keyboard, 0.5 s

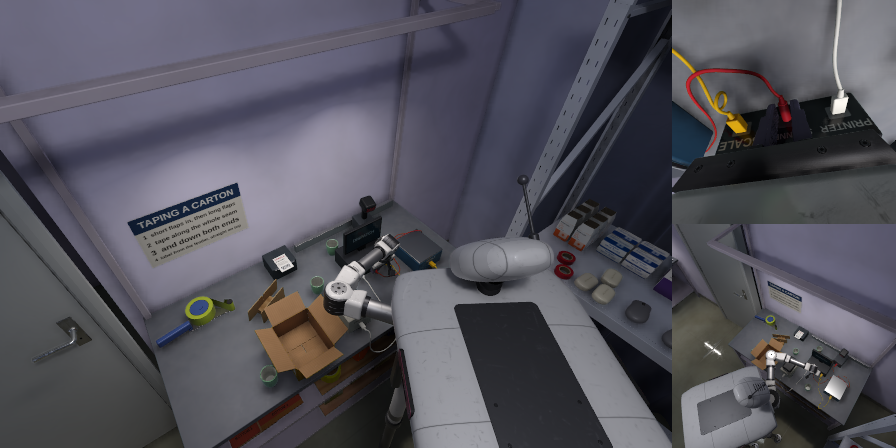R 163 1213 1018, -17 96 23, -82 0 -57, 18. Base. Camera 1253, -1 68 74, 100 1 0

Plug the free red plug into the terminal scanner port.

> f2 s1 i4 j3 x18
